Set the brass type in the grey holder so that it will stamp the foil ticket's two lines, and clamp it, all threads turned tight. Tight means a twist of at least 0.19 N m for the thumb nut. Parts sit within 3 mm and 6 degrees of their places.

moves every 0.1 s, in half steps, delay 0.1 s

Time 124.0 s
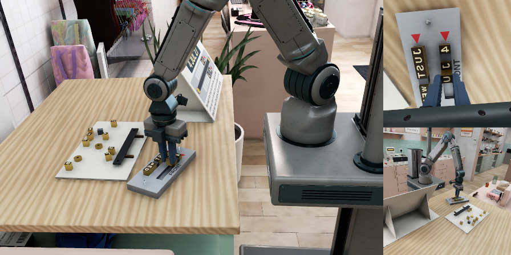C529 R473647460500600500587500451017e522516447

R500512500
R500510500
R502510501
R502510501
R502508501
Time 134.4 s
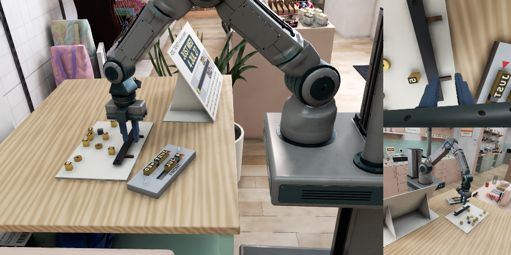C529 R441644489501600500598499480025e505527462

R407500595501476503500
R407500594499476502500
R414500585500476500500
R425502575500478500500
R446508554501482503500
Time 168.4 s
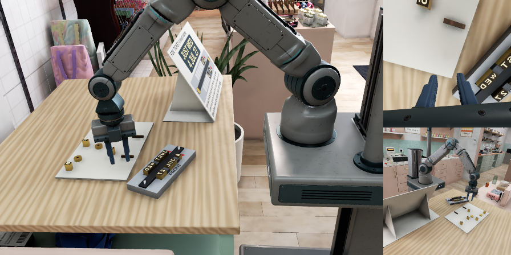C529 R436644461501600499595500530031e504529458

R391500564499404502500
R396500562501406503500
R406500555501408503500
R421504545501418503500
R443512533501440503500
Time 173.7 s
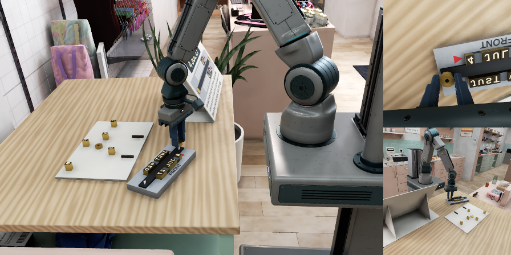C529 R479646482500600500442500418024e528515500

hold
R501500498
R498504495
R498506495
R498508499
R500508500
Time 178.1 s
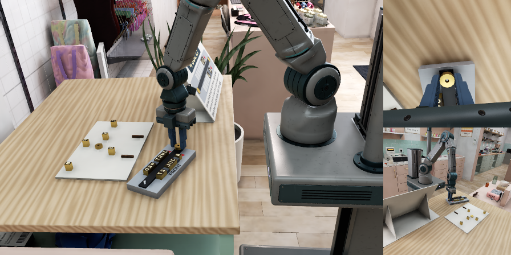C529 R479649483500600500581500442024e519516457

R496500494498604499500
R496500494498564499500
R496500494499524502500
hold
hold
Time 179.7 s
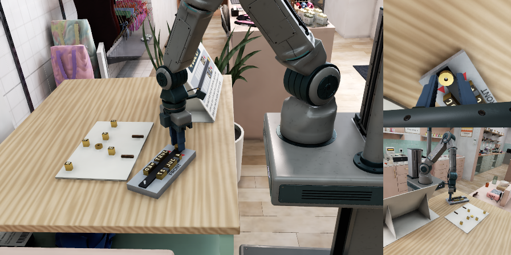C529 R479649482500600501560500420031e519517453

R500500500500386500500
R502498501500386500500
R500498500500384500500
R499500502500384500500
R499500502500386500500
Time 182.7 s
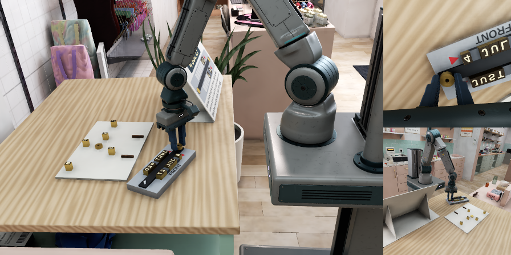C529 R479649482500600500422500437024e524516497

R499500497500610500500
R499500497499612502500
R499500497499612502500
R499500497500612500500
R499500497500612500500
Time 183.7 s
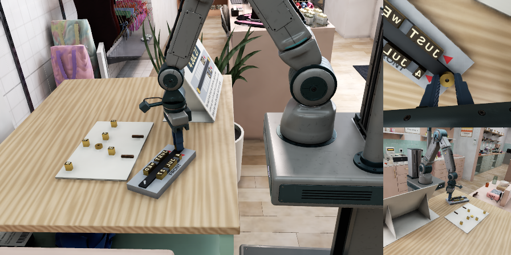C529 R479649482500600500480500598024e522514479

R497500496500610500500
R497500496500610500500
R497500496499612502500
R497500496499612502500
R497500496500612500500
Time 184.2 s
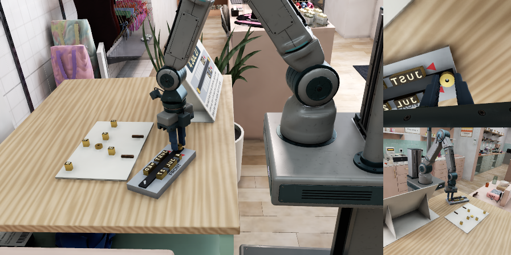C529 R479649482500600500573500568024e521514470

R498500495500610500500
R498502495499610502500
R498502495497612501500
R498502495497612501500
R496502494498610499500
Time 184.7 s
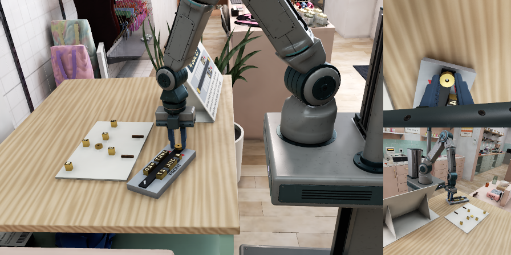C529 R479649482500600500596500473024e519515460

R496502494498610499500
R496502494500608500500
R496502494499576502500
R496502494499532502500
hold
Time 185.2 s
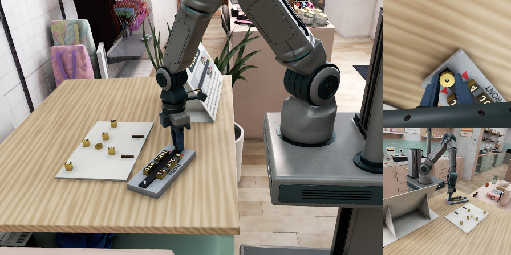C529 R479649482500600501537501407024e518518450

hold
R498500499500500500500
hold
hold
hold
R500500500500500500500
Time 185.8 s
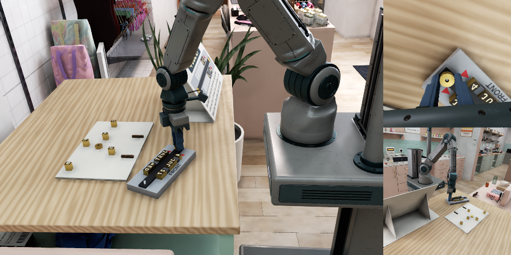C529 R479649482501600501533500406024e518518450

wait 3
R500500500500500500510
R500500500500500500507
hold
hold
R500500500500494500500
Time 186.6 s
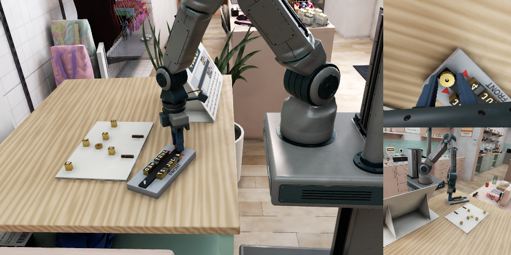C529 R479649482501600501533500406031e518518450

R499498497499456502500
R498496495499412502500
R499498497500390500500
R500500500500384500500
R500500500500384500500
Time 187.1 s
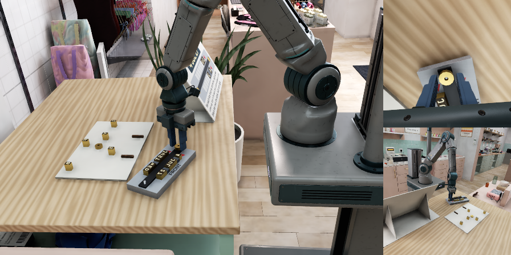C529 R479649482500600500583500444031e519516456

R501498503500386500500
R500498500500386500500
R500500500500384500500
R500500500500384500500
R499500502500386500500
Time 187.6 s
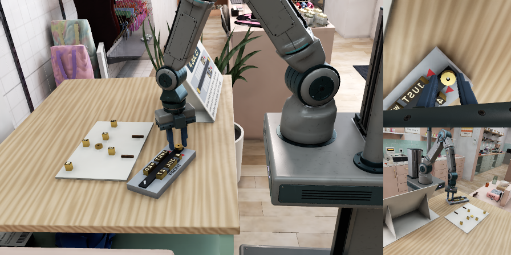C529 R479649482500600500588500547031e521514466

R499500502500386500500
R500500500500386500500
R502500501500386500500
R502500501500386500500
R500500500500386500500
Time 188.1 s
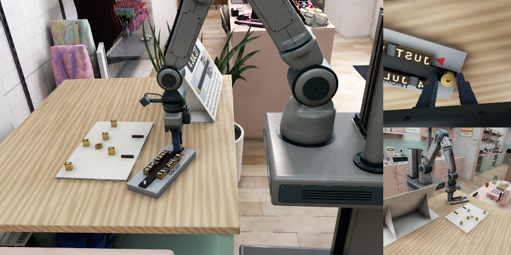C529 R479649482500600500502500600031e522513476

R500500500500384500500
R502500501500384500500
R501500503500386500500
R499500502500386500500
R500500500500386500500
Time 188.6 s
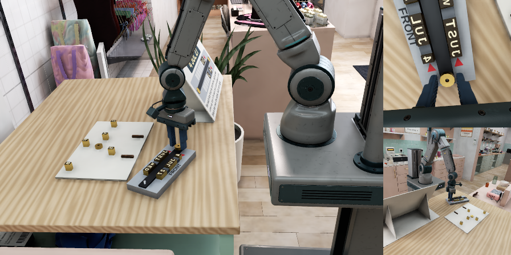C529 R479649482500600500414500550031e523514485

R500500500500386500500
R500500500500386500500
R500502500500384500500
R502504501500388500500
R502504501500408500500
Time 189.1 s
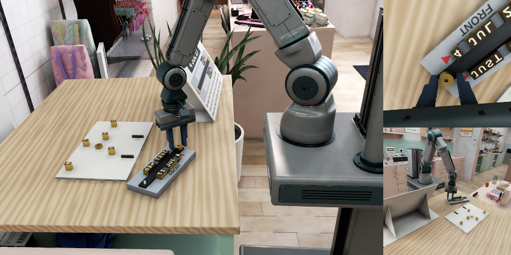C529 R479649482500600500414500449031e524516495

R500502500500434500487
R500500500500464500500
hold
hold
R498500499500506500500
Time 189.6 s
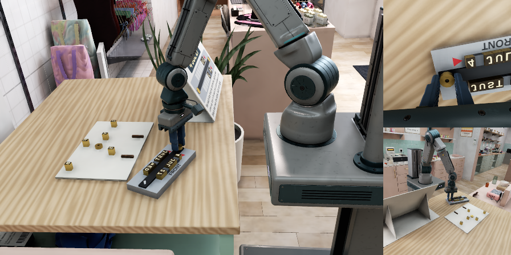C529 R479650482500600500442500418024e524517501

R498500499500542500493
R498500499499584502500
R498500499499606502500
R498500499500610500500
R498500499500610500500
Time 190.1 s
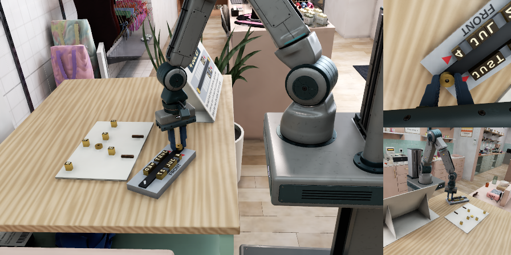C529 R479650482500600500406500466024e524516496

R498500499499610502500
R498500499500610500500
R498500499500612500500
R498500499500612500500
R499500497500610500500
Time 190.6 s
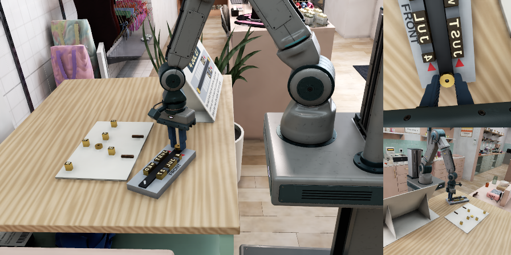C529 R479650482500600500422500563024e523514486

R499500497500610500500
R499500497500608500500
R499500497500584500500
R499500497500554500500
R499500497500540500500
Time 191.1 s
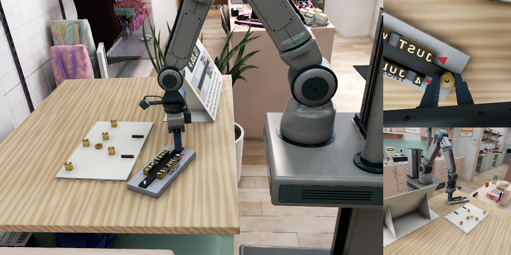C529 R479650482500600500500500600024e521514478

R499500497500536500500
R499500497500536500500
R499500497500540500500
R497500496500564500500
R497500496500590500500
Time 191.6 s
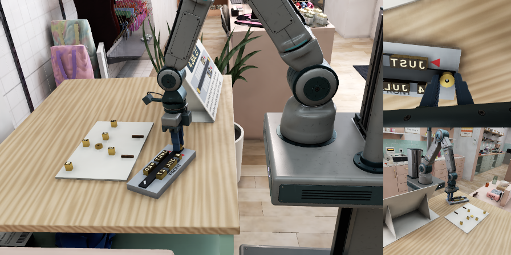C529 R479650482500600500537500593024e521514474

R497500496500606500500
R497500496500610500500
R497500496500610500500
R497500496500610500500
R497500496500610500500
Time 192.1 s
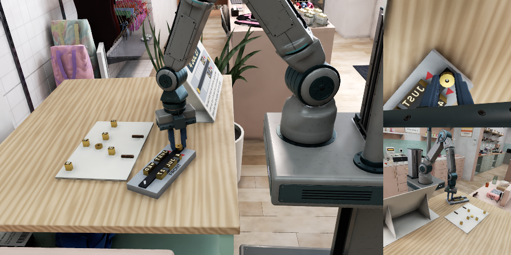C529 R479650482500600500598500521024e520514466

R498500495498610499500
R498500495497610501500
R498500495497612501500
R498500495498612499500
R498500495498606499500
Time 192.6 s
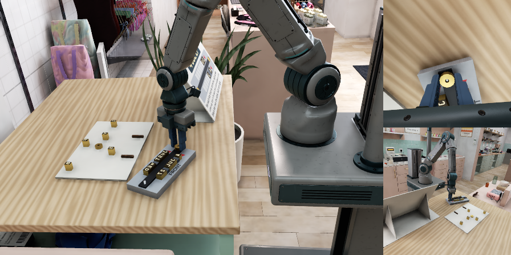C529 R479650482500600500569500427024e519516456

R496500494500568500500
R496500494500526500500
hold
hold
R500500500500500500500
hold
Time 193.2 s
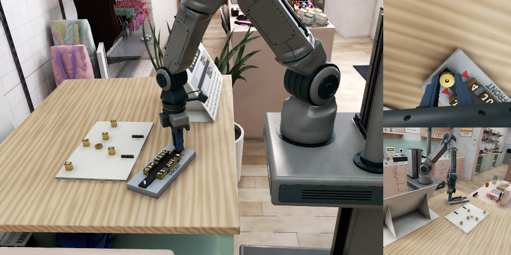C529 R479650482501600501534501406024e518519450

hold
hold
R499500497500498500510
R499500497500500500508
R500500500500498500500
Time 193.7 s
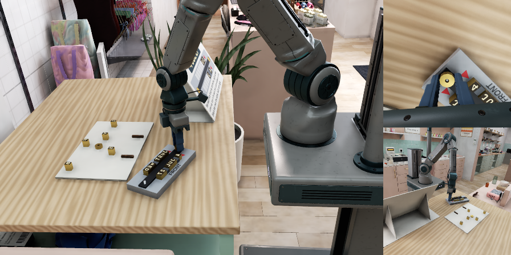C529 R479650482501600501534500406034e518518450

R500498500499464502500
R499496497499420502500
R500496500500394500500
R500498500500386500500
R500500500500384500500
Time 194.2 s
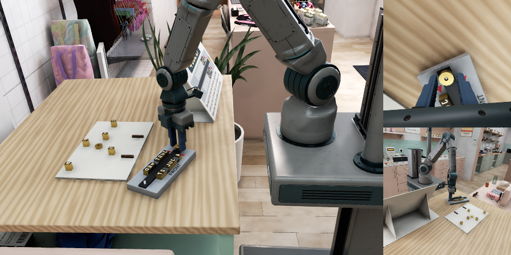C529 R479649482500600500574500433032e519516455

R500500500500384500500
R500500500500384500500
R500500500500386500500
R502500501500386500500
R500498500500384500500
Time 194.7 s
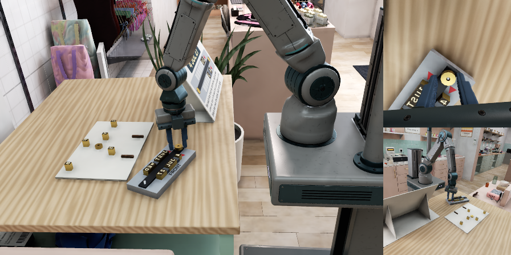C529 R479649482500600500595500533032e520514466

R500498500500384500500
R499500502500386500500
R499500502500386500500
R500500500500386500500
R502500501500386500500
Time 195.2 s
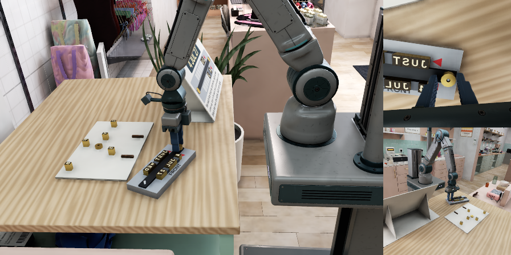C529 R479649482500600500517500599032e522513475

R502500501500386500500
R502500501500386500500
R500500500500384500500
R500500500500384500500
R499500502500386500500
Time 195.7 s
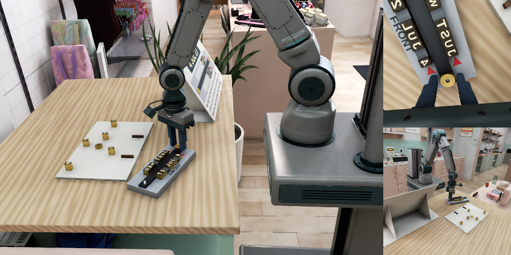C529 R479649482500600500422500562032e523514485

R502500501500386500500
R500500500500386500500
R500502500500386500500
R499504502500386500500
R500504500500402500500
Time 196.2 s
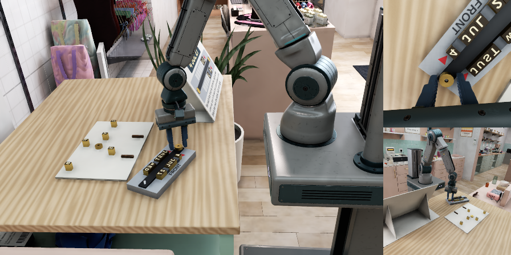C529 R479649482500600500408500462032e524516495

R500502500500428500486
R500500500500458500500
hold
hold
hold
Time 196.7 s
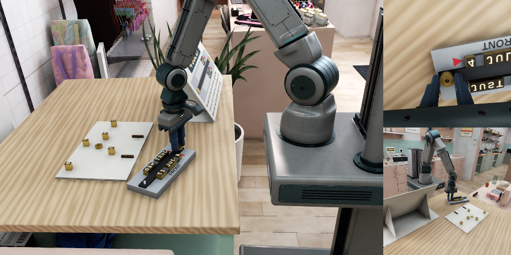C529 R479650482500600500443500418024e524518501

R500500500499532502493
R500500500499578502500
R499500497500604500500
R499500497500610500500
R499500497500610500500
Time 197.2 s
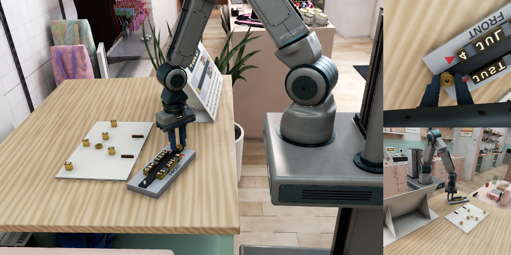C529 R479650482500600500412500453023e524516496

R499500497500610500500
R499500497499612502500
R499500497499612502500
R499500497500610500500
R499500497500610500500
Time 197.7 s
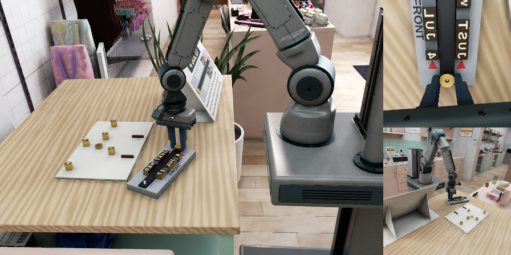C529 R479650482500600500414500551023e523514486

R499500497499610502500
R497500496499610502500
R497500496500612500500
R497500496500612500500
R497500496500610500500
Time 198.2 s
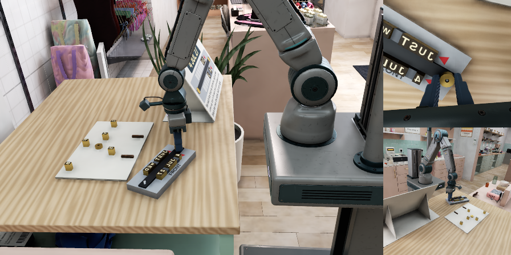C529 R479650482500600500498500600023e521514477

R497500496499610502500
R497500496499610502500
R497500496497610501500
R497500496497612501500
R498500495498612499500
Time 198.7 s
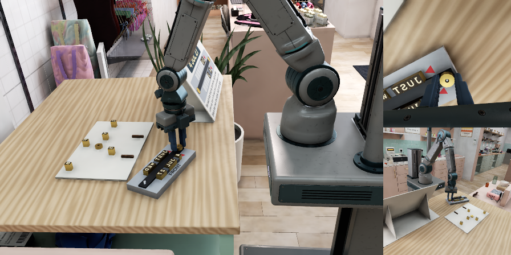C529 R479650482500600500584500554023e520514468

R498500495500610500500
R498502495500610500500
R498502495498610499500
R498502495497610501500
R498502495497610501500
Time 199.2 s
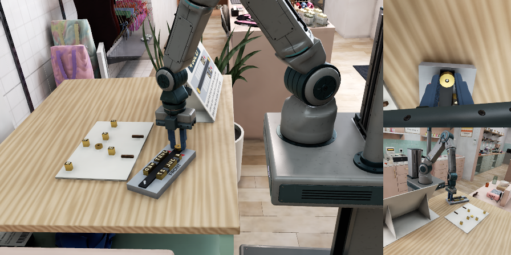C529 R479650482500600500590500456023e519516458

R498502495498610499500
R498502495498578499500
R498502495500534500500
hold
hold
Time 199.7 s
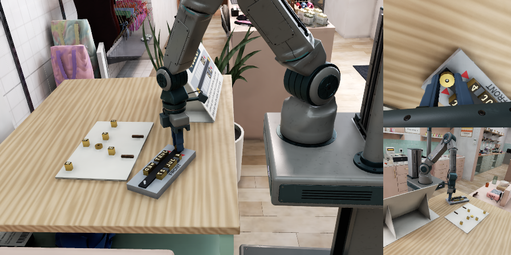C529 R479650482500600501534500406023e517518450

R500500500500500500500
hold
hold
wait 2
R499500497500500500510
R499500497500500500508
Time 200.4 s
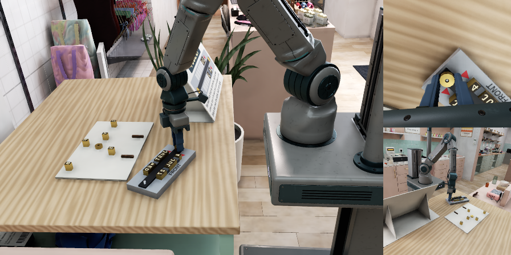C529 R479650482500600501534500406023e517518450

hold
hold
R500500500500474500500
R499498497500428500500
R498496499499396502500
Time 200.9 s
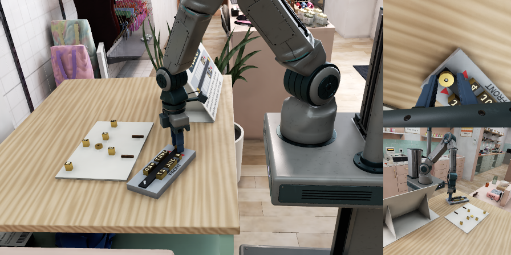C529 R479650482500600501540500408031e518518451

R500496500499386502500
R502498501500386500500
R500500500500384500500
R500500500500384500500
R501500503502386501500
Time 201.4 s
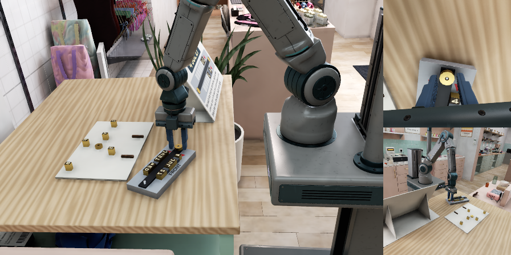C529 R479650482500600500599500486031e519515462

R502500501502386501500
R500500500500386500500
R500500500500386500500
R499500502500384500500
R500500500500384500500
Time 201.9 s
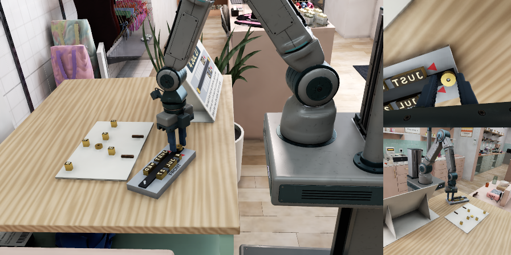C529 R479650482500600500560500580031e521514471

R500498500500386500500
R502500501500386500500
R502500501500386500500
R502500501500386500500
R500500500502386501500
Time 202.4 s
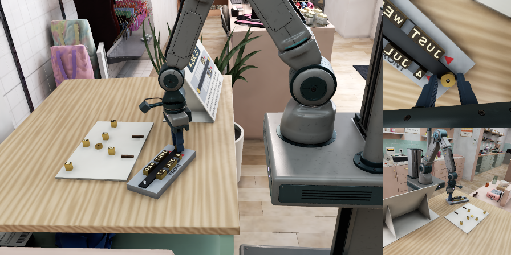C529 R479650482500600500459500591031e522514481

R500500500502384501500
R499500502500384500500
R499500502500386500500
R500500500500386500500
R500502500500386500500
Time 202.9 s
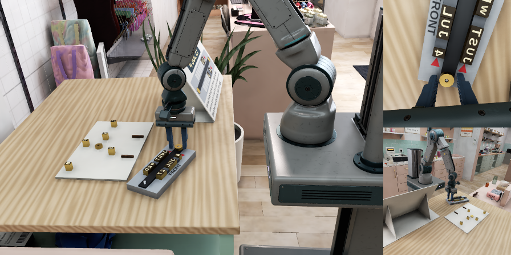C529 R479649482500600500400500508031e523515491

R499504502500386500500
R502504501500398500500
R500502500500422500500
R500500500500452500487
R500500500500480500500
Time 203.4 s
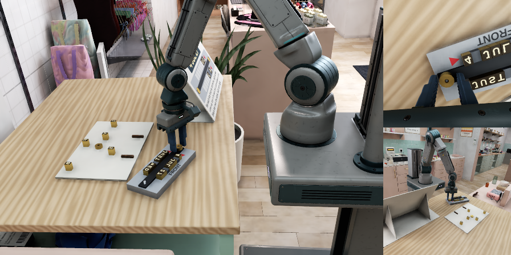C529 R479650482500600500436500424031e524518500

hold
hold
R501500498500526500500
R501500498500570500493
R501500498500604500500
